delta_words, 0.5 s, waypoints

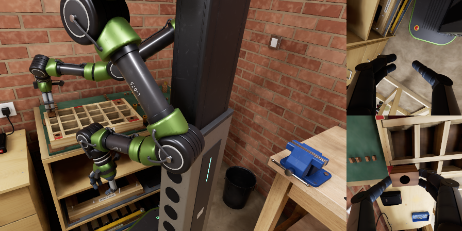R -583 547 987, 0 100 -2, 52 -1 -85, 51, tips 0 -33 145, 12 35 147, -12 35 147. L -224 679 603, -18 98 10, 85 20 -49, 32, tips 0 25 145, 12 -24 146, -12 -24 146. Base. Camera 1513, 3 49 87, 100 -7 0

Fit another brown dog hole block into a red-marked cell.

R down 11 near 1 tipaway 0 close 15t500516496i500486498m500487498 L right 0 tipaway 0t500500500i500500500m500500500 B500500500
